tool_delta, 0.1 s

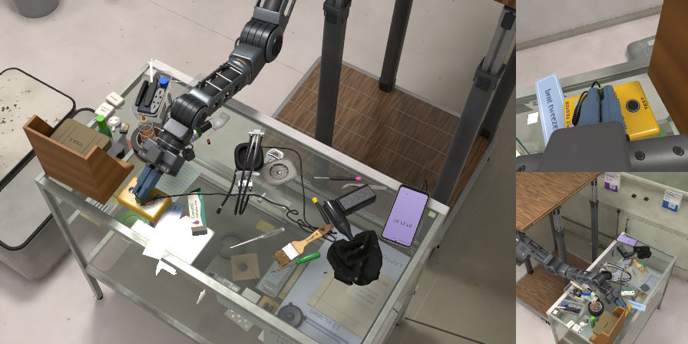R -302 1441 883, -53 49 -69, -79 1 61, 7. Camera 1495, -1 84 55, 100 2 0

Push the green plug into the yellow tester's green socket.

R501500499500499500493
